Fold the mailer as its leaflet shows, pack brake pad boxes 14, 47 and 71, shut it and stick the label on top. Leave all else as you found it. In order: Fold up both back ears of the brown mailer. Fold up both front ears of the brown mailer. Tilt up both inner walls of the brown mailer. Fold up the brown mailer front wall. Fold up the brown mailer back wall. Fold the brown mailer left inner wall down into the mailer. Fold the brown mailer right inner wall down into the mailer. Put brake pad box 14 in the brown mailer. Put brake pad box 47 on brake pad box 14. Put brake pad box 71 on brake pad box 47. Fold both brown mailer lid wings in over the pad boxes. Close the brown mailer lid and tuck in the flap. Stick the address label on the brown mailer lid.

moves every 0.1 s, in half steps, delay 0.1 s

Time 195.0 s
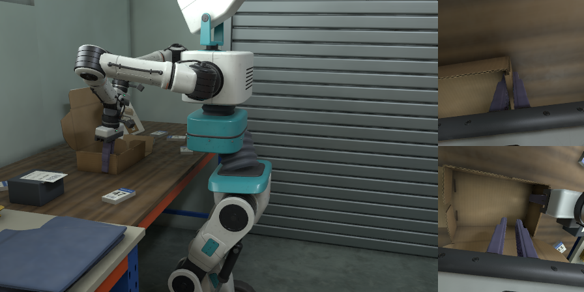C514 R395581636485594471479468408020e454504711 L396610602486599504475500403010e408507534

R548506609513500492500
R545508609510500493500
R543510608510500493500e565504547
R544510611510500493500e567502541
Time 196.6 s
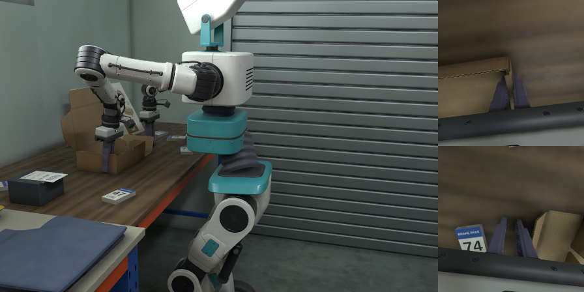C514 R422612699500600500475500403020e481515732 L396610602486599503475500403010e408507534

R498500493
hold
hold
hold
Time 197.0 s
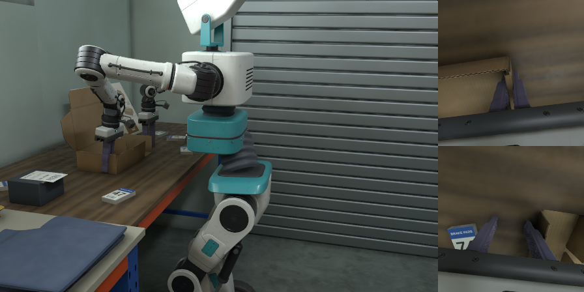C514 R421612696500600500475500403060e480515732 L396610602486599503475500403010e408507534

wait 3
R499502502
hold
R497502500
R497502500
hold
R498502496
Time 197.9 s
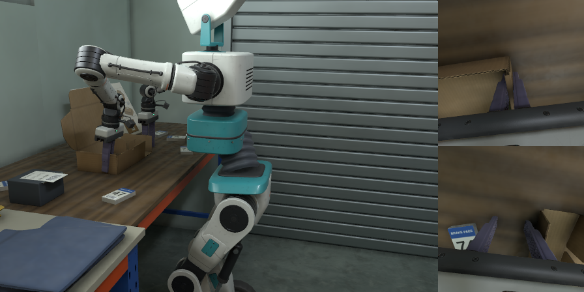C514 R421613696500600500475500403060e480515732 L396610602486599503475500403010e408507534

R494504478
R491506463
R492504474
R495500486497500500500
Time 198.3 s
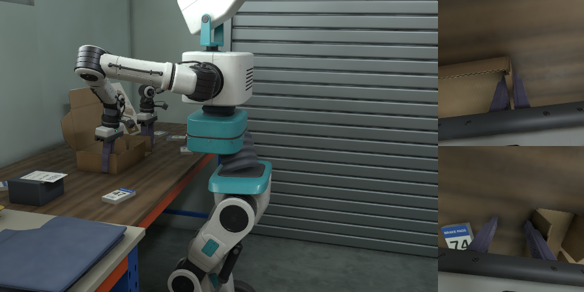C514 R420613692500600500475500403059e477515730 L396610602486599503475500403010e408507534

R496494489490500503500
R496486489484500508500
R495478486472500514500
R493472480462498517500
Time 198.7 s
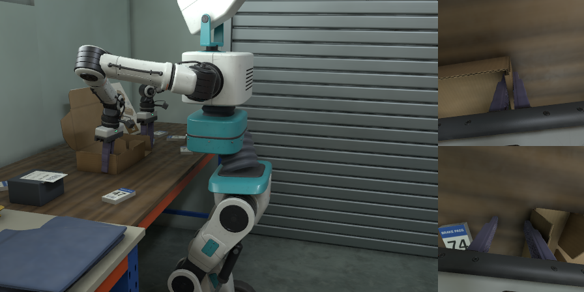C514 R419612692498600495475495403059e480515732 L395610602486599503475499403010e408508534

R490468470455498519500 L503512502
R489468462453496519500
R488472453451496518500e540516510
R488478453452496514500
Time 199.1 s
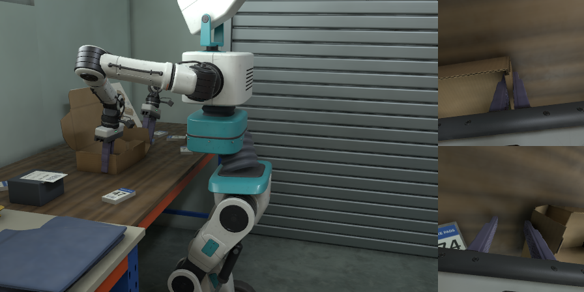C514 R418605687485593465479463410059e494519737 L395610602486599503475499403010e408508534

R489482469462498511500
R492484481471498508500e514526501
R494482488477498507500e520542500
R494484478481500505500e511540498
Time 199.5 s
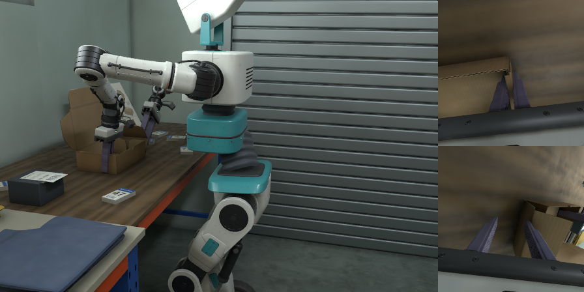C514 R416601679479577440485437424060e498523737 L395610602486599504475500403010e408507534

R489488462485500504494e495526496
R486482442490498503500e485512496
R487476435494500501500e484500498
R487478435503500500500
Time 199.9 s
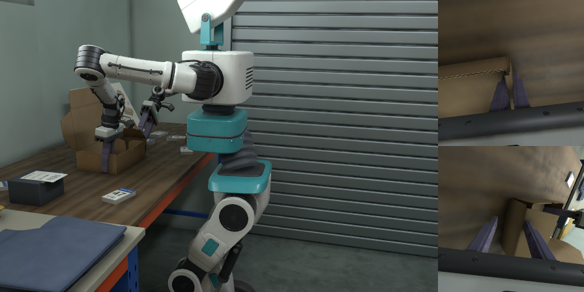C514 R414597671477569431488428432060e499529737 L395610603486599504475500403010e408507534

R486488436512500497500
R489502454526502492496
R494514478536504489486
R496526495543504493500
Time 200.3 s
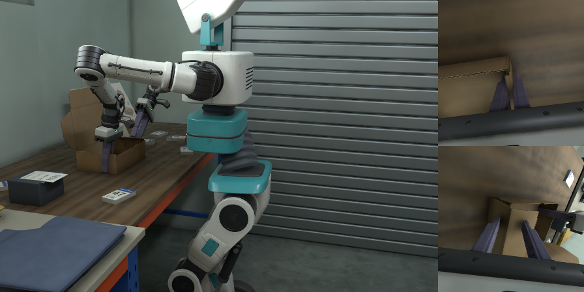C514 R412594659479576439486436425050e490527735 L395610603486599504475500403010e408507535

R498538499549504495490
R500548503555506494488e416476461
R501548506556506492490e406476451
R502544511548506494490
